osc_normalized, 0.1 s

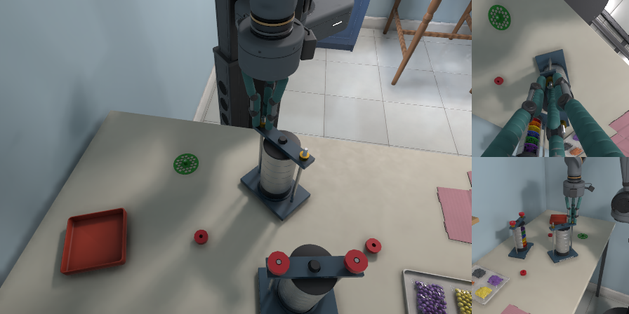R 344 -276 215, 0 0 -100, -60 80 0, 16. Base. Camera 668 -539 657, -50 30 -81, 54 84 -2

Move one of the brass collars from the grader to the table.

[-0.004, -0.003, 0.050, 0.000, 0.000, 0.000, 0.86, 0.000, 0.000, 0.000]
